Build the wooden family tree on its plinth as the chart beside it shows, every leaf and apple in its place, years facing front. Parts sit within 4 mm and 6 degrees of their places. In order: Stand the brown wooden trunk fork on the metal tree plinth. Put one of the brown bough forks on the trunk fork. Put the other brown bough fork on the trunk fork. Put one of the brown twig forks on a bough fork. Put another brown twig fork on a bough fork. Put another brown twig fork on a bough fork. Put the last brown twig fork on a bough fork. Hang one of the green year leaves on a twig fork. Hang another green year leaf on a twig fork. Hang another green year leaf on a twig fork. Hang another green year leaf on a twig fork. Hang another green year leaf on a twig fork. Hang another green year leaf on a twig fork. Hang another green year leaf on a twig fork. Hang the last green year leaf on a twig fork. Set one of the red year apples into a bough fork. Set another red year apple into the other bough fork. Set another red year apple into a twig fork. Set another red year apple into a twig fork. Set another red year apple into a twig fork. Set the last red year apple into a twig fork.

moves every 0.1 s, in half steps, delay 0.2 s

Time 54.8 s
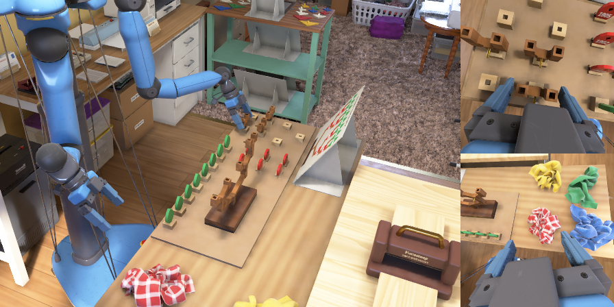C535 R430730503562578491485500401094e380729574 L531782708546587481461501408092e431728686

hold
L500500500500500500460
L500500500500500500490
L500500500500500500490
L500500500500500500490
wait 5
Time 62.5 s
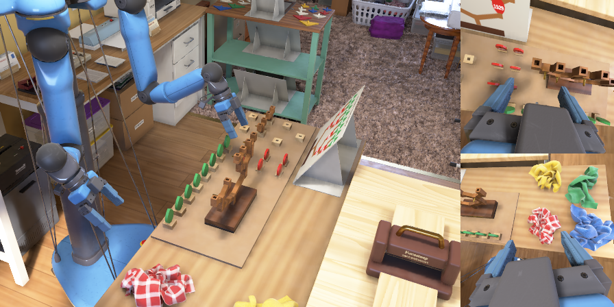C535 R430730503562578491485500401094e380729574 L523742632545586477460496408092e432728677

L537528591
L539528591
L537528591502500498500
L537528591
L535528591502498500500
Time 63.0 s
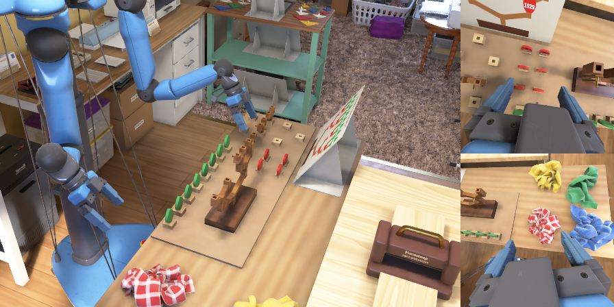C535 R430730503562578491485500401094e380729574 L533750658545586477459497409092e433728680

L535528593502498500500
L537526593
L537528591
L537528591502500498500
L537528591504498498500
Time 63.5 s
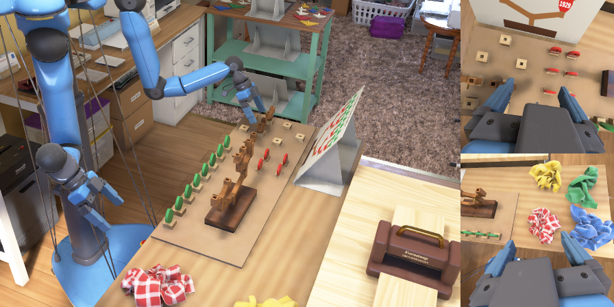C535 R430730503562578491485500401094e380729574 L543758683545586478460497409092e442727685

L537526591
L537526591
L535526591502500500500
L533526589
L530522575
